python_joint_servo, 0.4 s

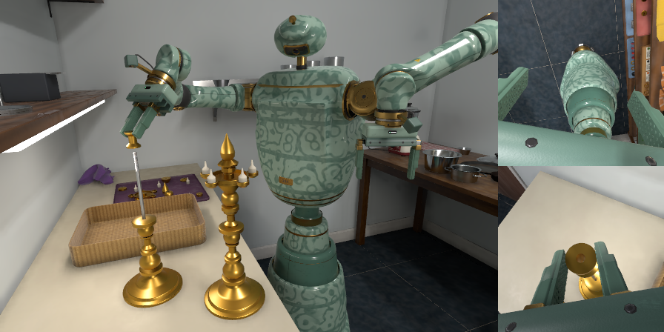R joints 99 16 -71 76 83 -95 -104, 669 -54 410, 70 12 -71, 17 -99 0, 31. L joints 25 124 -21 144 134 -78 95, 256 365 284, -1 -1 -100, 57 -82 0, 110. Torso joints 357. Base. Camera 1003 593 523, -71 -64 -28, -66 75 -3
right.servo_j([1.724, 0.282, -1.242, 1.335, 1.443, -1.655, -1.811])
right.gripper.move(0.031)
left.servo_j([0.437, 2.157, -0.365, 2.513, 2.332, -1.363, 1.650])
left.gripper.move(0.110)
torso.move(0.357)
base.move(0.000, 0.000, 0.000)

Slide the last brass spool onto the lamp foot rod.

right.servo_j([1.698, 0.293, -1.251, 1.358, 1.416, -1.637, -1.801])
right.gripper.move(0.021)
